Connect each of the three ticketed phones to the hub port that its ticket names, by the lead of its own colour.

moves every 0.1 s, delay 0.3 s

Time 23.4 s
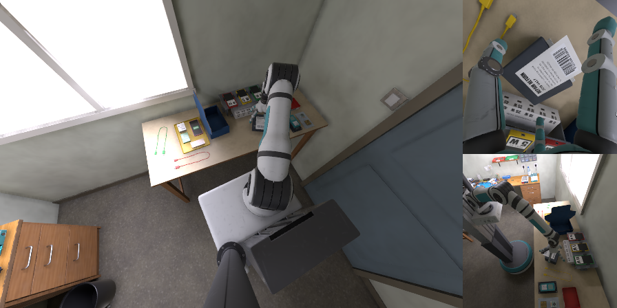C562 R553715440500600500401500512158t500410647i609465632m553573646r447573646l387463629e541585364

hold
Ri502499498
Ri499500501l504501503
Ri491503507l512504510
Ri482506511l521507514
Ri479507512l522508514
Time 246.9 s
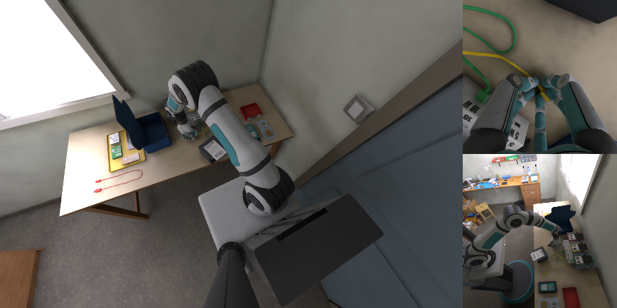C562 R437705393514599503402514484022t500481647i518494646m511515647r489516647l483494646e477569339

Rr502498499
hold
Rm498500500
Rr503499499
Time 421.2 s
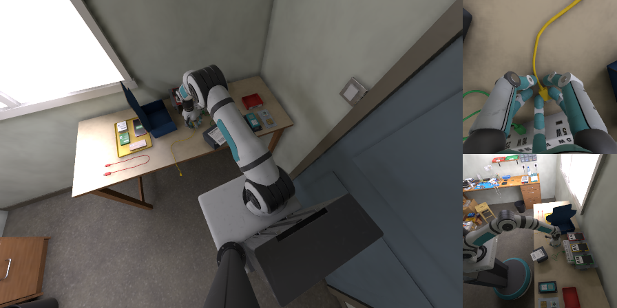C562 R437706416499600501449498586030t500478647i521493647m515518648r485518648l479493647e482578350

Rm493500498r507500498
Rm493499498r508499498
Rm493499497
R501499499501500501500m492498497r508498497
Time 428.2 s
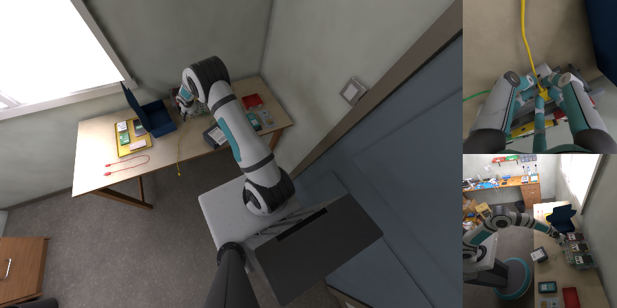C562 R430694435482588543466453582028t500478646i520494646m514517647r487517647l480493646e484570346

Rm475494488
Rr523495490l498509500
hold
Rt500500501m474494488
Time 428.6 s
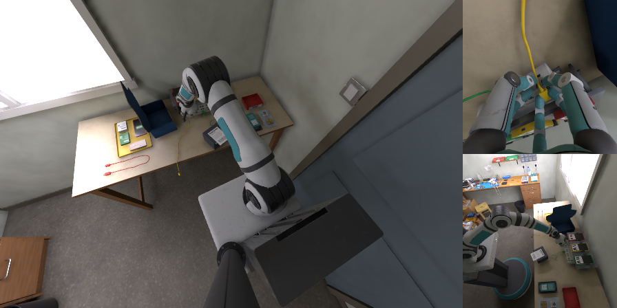C562 R430694435482588543466453582028t500479647i520494646m514517647r487517647l480493646e484570346

hold
Rr524495490
Rt500499500
Rt500500499l498509500
hold
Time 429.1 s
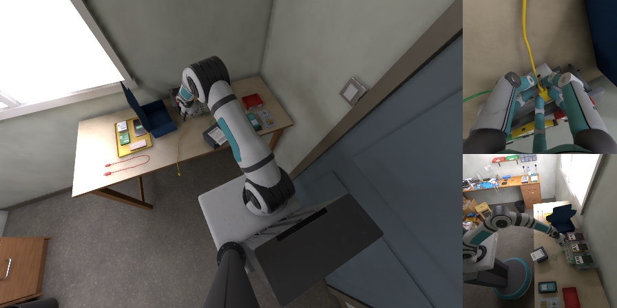C562 R430694435482588543466453582027t500479647i520494646m513517647r487517647l480493646e484570346

Rm473494487r524495489
hold
Rr525495489
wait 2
Rl497509500
hold
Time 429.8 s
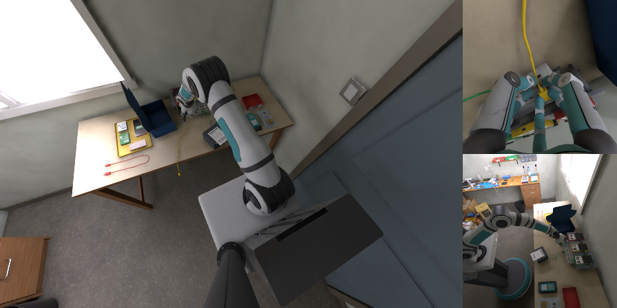C562 R430695435482588543466453582027t500479647i520494646m513517647r487517647l480494647e484570346

Rm472494487r525494489
hold
Rr526494489l497508500
R501502501501499501500
R501503501502499501500m472493486r526494488
R501503501502500501500
R501503501502500501500l496508500
hold
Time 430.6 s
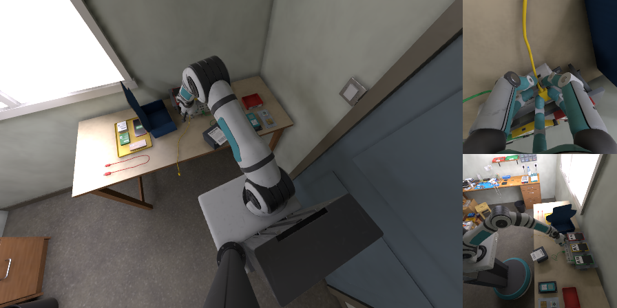C562 R430695435482588544466452581027t500479646i520494646m513517647r487518647l481494647e484570346

R501503501m471493486r527494488
hold
hold
R501503499501501501500
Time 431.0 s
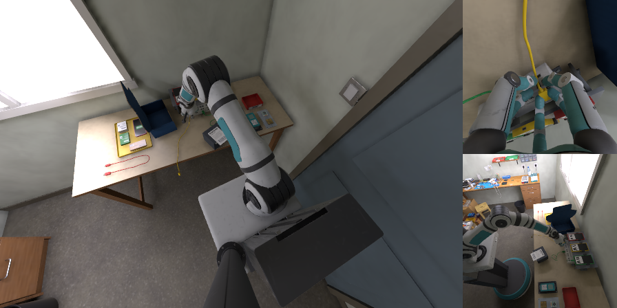C562 R430695435481587546467450580027t500479646i520494646m513517647r487517647l480494646e484570346

R501503498502503501500r527493487
R501503498503502501500
Rt500500501
R502503499
R502503499500500500500t500501500i499500500m483496493r516496494l500503500
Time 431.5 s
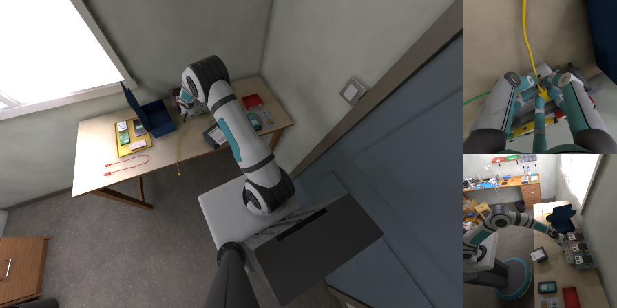C562 R430695435482586548470448580027t500479646i520494646m513517647r487518647l480495646e484569345

R502502499t500505499i496501500m495499498r505498498l505501500
R502501498t500506499m498500499r502499499l505500500
R503500496499500500500t500506500i495501501m498499500l506500500
R503498495498500500500t500502499i498500499m497497499r503497499l503499499
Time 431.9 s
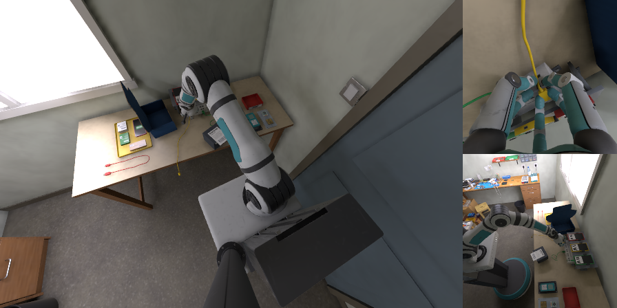C562 R430695434481585550470447579027t500480647i520494646m514517647r486518647l479495647e484569345

R504496494497500499500t500505497i494502496m493492496r507492496l507501496
R505496493496500498500t500507496i491503495m490488494r509489495l510503495
R504496492495500498500l508503496
R504498491494500498500
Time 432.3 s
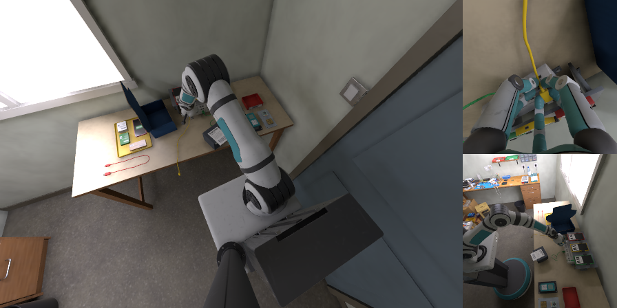C562 R431695433482586548470449580026t500484647i515495646m515519648r485517647l485495646e484568344

R504499490493500497500
R504499489492500497500
R504500489492500497500
R504501490493500498500
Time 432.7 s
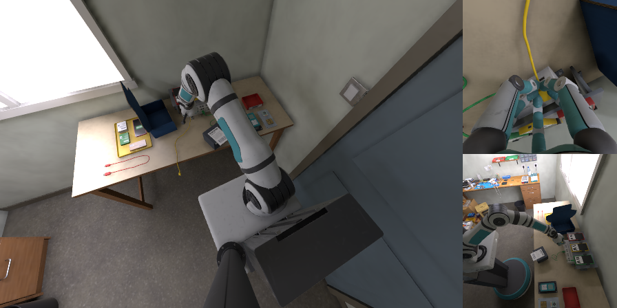C562 R432694429485590541468456584018t500487645i510497644m515514647r486511646l490496644e485566343

R503501494496500499500
hold
R502500499
hold
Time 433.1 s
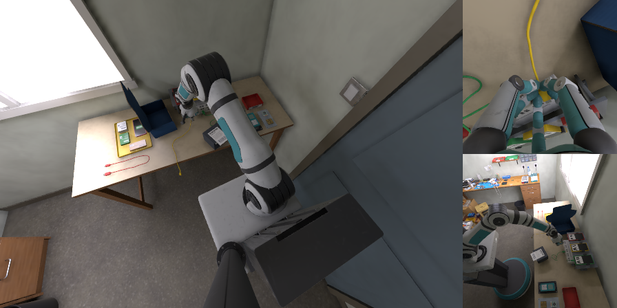C562 R434694425488594532467466588018t500487645i510497644m515514647r486511646l490496644e485566343

hold
hold
hold
R501495497499497499500
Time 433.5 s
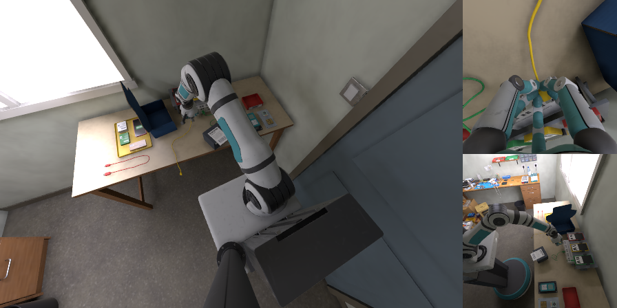C562 R434695424488594531467467588018t500487645i510497644m515514647r486511646l490496644e485566343

R501491495498493499500
R499487491498487499500
R498483488498482499500
R494480484498477500500
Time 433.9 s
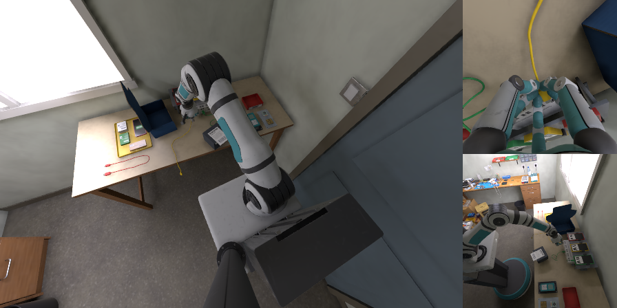C562 R434694424488595530465468588018t500487645i510497644m515514647r486511646l490496644e485566343

R490481482499473500500
R486483482501472501500
R482485482501472502500
R479488484501472503500
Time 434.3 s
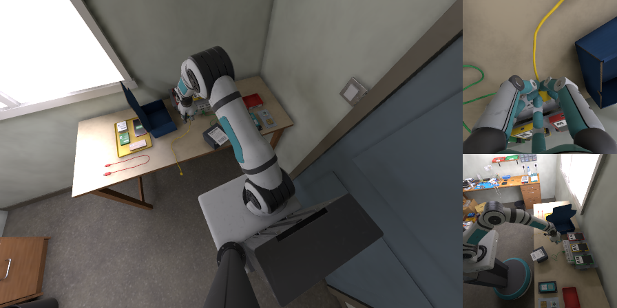C562 R432688419483596524444470577018t500487645i510497644m515514647r486511646l490496644e487561341

R477492487502474504500
R478496489502476505500
R479499492502478506500
R481502496502482507500
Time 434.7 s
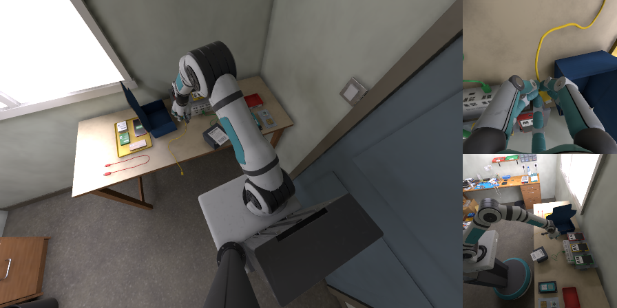C562 R422681411471594515416467543018t500487645i510497644m515514647r486511646l490496644e487558338

R484504498502487507500
R489505499501491507500
R494504501501494506500
R499503501
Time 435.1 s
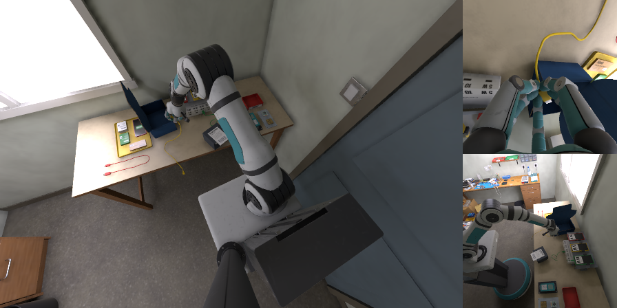C562 R413682408459591508410459517018t500487645i510497644m515514647r486511646l490496644e486561340

R501500500
hold
hold
hold
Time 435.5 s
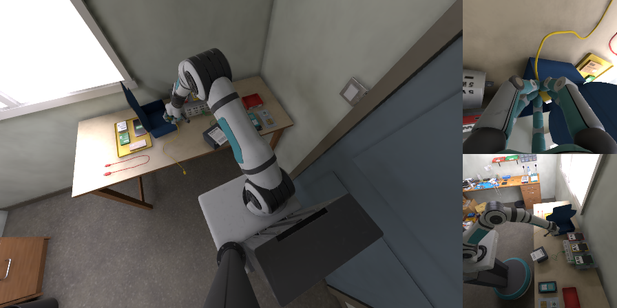C562 R410684408453588505412453510018t500487645i510497644m515514647r486511646l490496644e485563341

R501501500500500501500
R502503501500500502500
R503503501500500503500t500501499i499500499m493496496r506498497l501501499
R503502500t500495501i505498501m496500498r503502499l495499501
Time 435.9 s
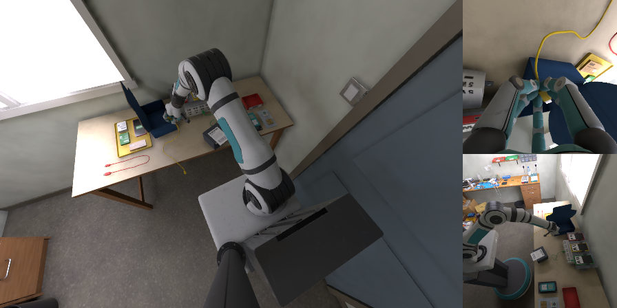C562 R410684408453588506412453510018t500487645i510497644m515514647r486511646l490496644e485563341

R503502499t500492502i509497503m498502500r501505501l491497503
R503501499t500492502i509497503m498503500r501505501l491497503
R503501499m497503500r502505501
R503500499500500501500t500498500m496502499r503504500
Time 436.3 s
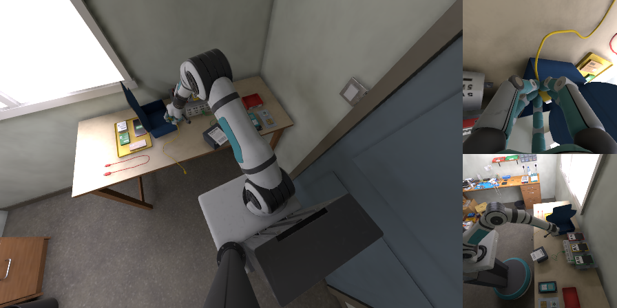C562 R410685408451587505414450510019t500486645i511496644m515514647r486511646l489496644e486564342

R502501499501500502500m495501499r504503500l499500500
R501502500501500502500
R500502500500500502500m495499499r505501499
R500502500500500502500m495499499
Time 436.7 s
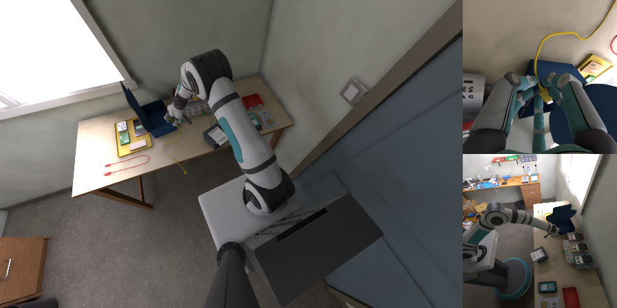C562 R411686408450586506414450510029t500479647i520493647m515518647r485517647l480493647e486564342

R500502499500500502500m494498498r506500498
Rr506500498
Rm493498498r507500498
R501500500t500500501m493498498
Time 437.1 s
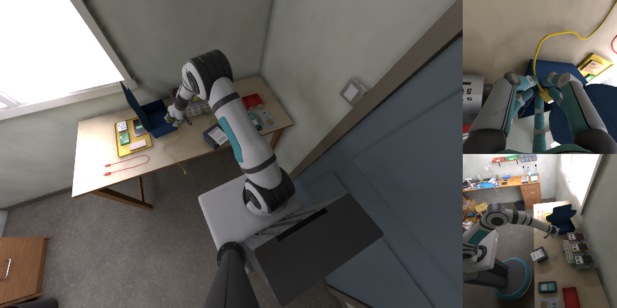C562 R410687409448585506415447509030t500479646i520493647m515519648r485518647l480494647e486565343

Rr508499498
Rm492497497
hold
Rr509498498
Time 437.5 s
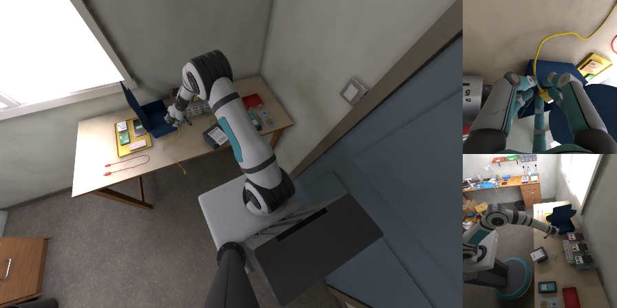C562 R410688409447585506416447509029t500479646i520493647m514518647r485518647l480494647e486565343

Rt500499500m491496497
hold
Rr510498497
R501500500500497500500m490496496
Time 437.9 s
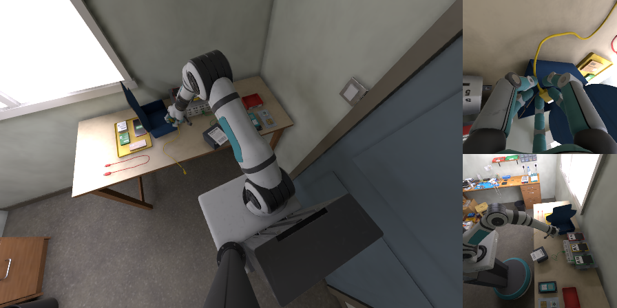C562 R410688409447585506416447509028t500480647i520493647m514518647r486518647l480494647e486565343

R501501501500493500500
R501501501500490500500r510497496
R502501502500489500500r511497496
R502501502500489500500m489496496
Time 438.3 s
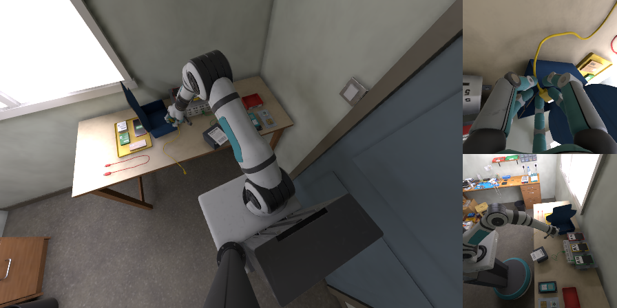C562 R410688409447585505416447508028t500479647i520493647m514518647r486518647l480494647e486565344

R502501502500490500500m489496495
R502501501500493500500m488495495r511497496
Rr512497496
hold
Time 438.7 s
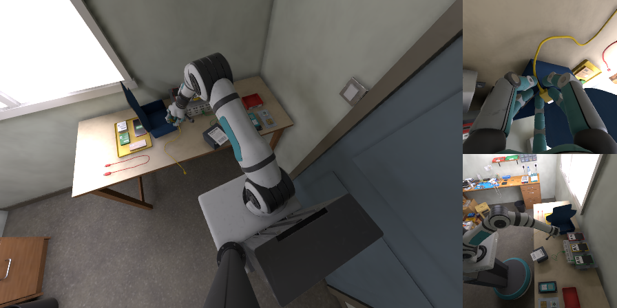C562 R410688409447585496416447494028t500479647i520493647m514518647r486517647l480494647e486569347

Rm487495495
hold
Rm487494494r513497495
Rm486494494
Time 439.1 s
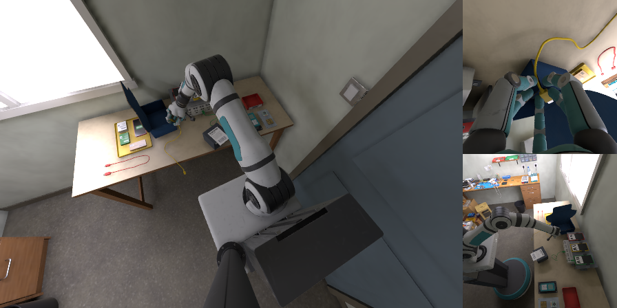C562 R410688410447584494416446490028t500479647i520493647m514518647r486517647l480494647e486570347

hold
Rm486494494
R502498499500498499500
R502494498501496498500m485493494r514497495
R501490495501494497500m485493493
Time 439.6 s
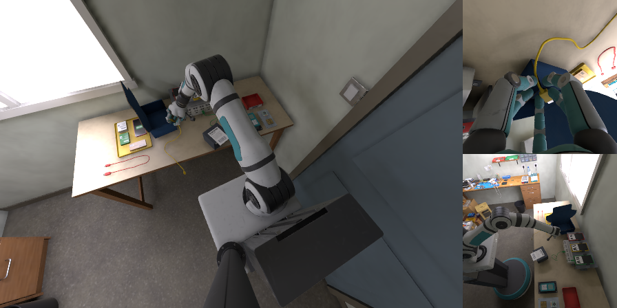C562 R410688410447584494416446490028t500479647i520493647m514518647r486517647l480494647e486570347

R499486491501491496500
R493488487501489495500
R486493484501488495500m484495493r515497495
R479498482501490495500t500501499
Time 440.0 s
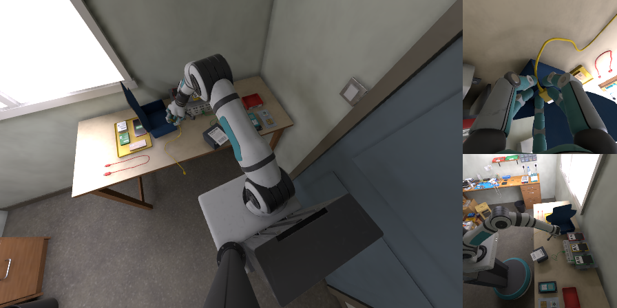C562 R410685408450586491415449484027t500478647i520493647m514516647r486517647l480494647e486568345

R475500482501492496500r515498495
R476500485501494497500t500502499m483496493
R480500490501496499500
R485500497r516498494
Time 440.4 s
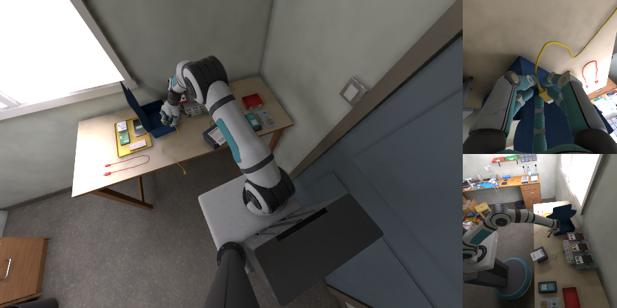C562 R403683401459590485415456470027t500478647i520493647m514516647r486516647l480494647e480570343

R490499503501501499500
R493499508501503498500m482496493
R494499509501504497500t500501500
R494500511502506495500m482496492
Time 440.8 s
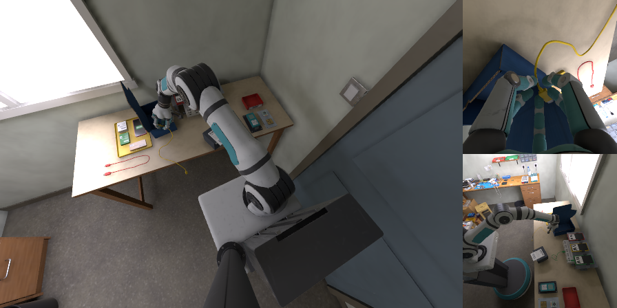C562 R395684398462591484416458465027t500479646i520493647m514516647r486517647l480494647e476574342

R494501512503507492500r517498494
R495502513503507491500r517499494
R496503515503507491500m481497493
R498504515503506492500t500499501m481497493
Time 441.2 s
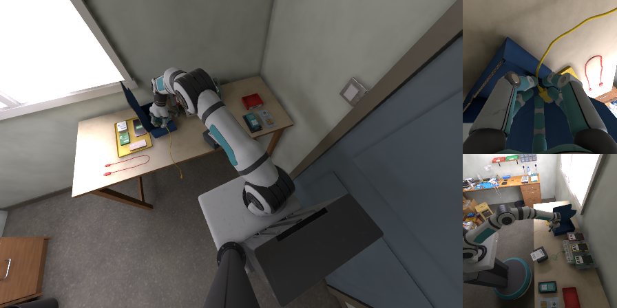C562 R392684403467594489411465471026t500480646i520493647m514516647r487516647l480494647e473579342

R499506512502505493500m481497492
R500508508502504495500m480496492
R501509506501503497500t500499500r518499494
R501505503
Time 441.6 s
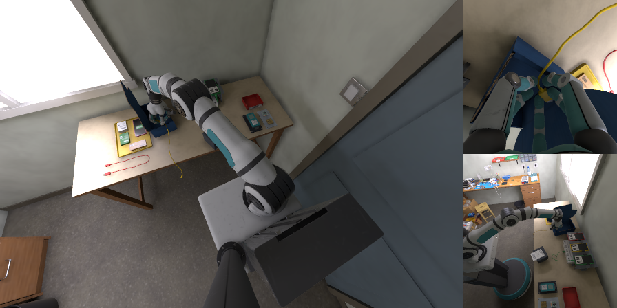C562 R390686409479598495405478478026t500480647i520493647m514517647r487516647l480494647e469589344

Rr518499493
R502502499501500500500r518500493
Rm479496491
Rr519500493
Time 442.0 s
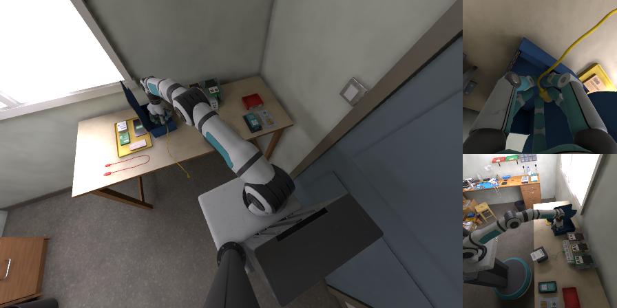C562 R390689412483598496403482482027t500479647i520494647m514517647r487516647l480494647e468594345

hold
Ri501498500m479496491
Rt500500499
Rm478496491r520499493
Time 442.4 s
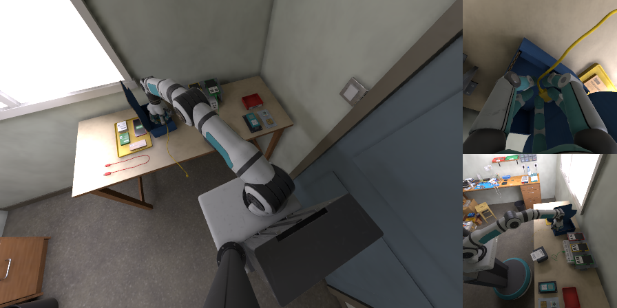C562 R390689412483599497403483482027t500479647i520495647m513517647r486517646l480494647e468594345

R501502500
R499503503500501501500
R498504505500502501500i501498501
R496507505501502500500t500501501r521500494
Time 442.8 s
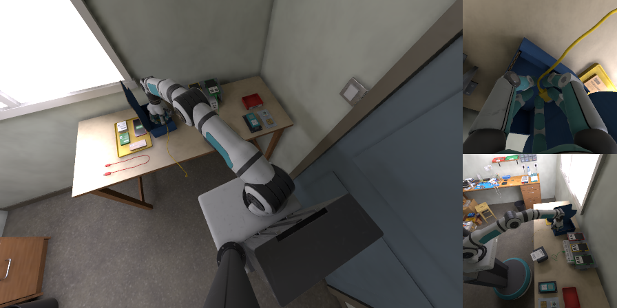C562 R390689412483599497403483482027t500479646i520494646m513517647r486517646l480494647e468594345

R495506503501502500500i499500501m491499497r508501498l503501500
R497503501t500504501i495502500m497500499r503501500l505502500
R500501501t500505500m498500500r502501500
R501500500t500506500i494503500m498499500r502500500l505501500
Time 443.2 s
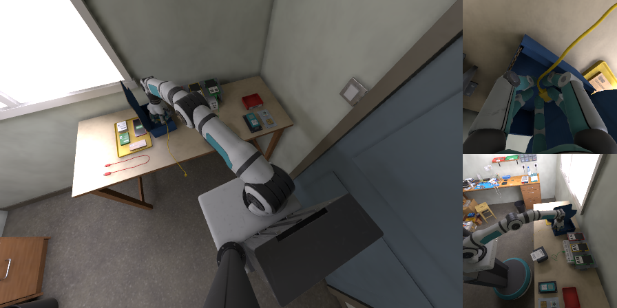C562 R388692414483599497403483484027t500479646i520493647m513517647r486517647l480494647e467601345

R501500500t500504498i496502498m495495498r505495498l504501498
R501500499t500507496i491503495m491489494r509490495l509503495
Rt500507496i490503495m490488494r510489494l510503495
hold
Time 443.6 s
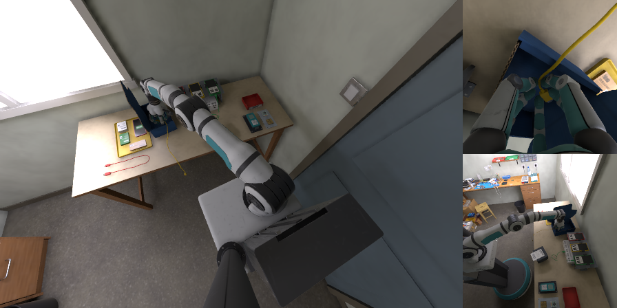C562 R387693414483599497403483485027t500484647i515495647m515520648r485518648l485495647e467603345

R502499499i493502497l504501498
hold
hold
hold
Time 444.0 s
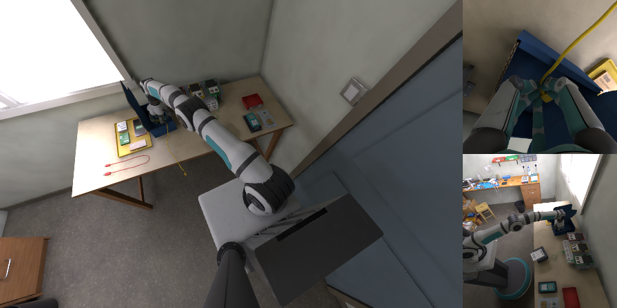C562 R387693414483599498403483485017t500487645i511497645m514513646r486511646l492498643e467603345

hold
hold
R503492499
R505485497
R510478494500502501500
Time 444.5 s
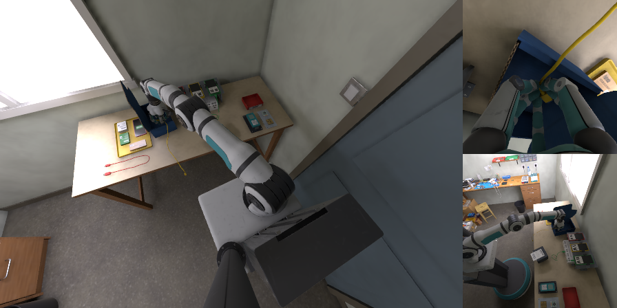C562 R387693414483599497403483485017t500488645i511497645m514512646r486511646l492498643e467603345

R517476489500505502500
R525477486500508503500
R532482484500511503500
R540488484499516502500
